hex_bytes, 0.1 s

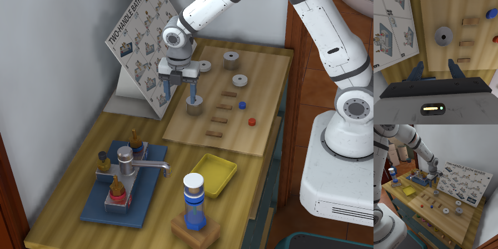R -58 1126 1427, -1 100 0, 97 1 -24, 64. Camera 1230, -2 65 76, 100 3 0

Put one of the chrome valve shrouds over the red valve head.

8B386683B7FB8017666BB
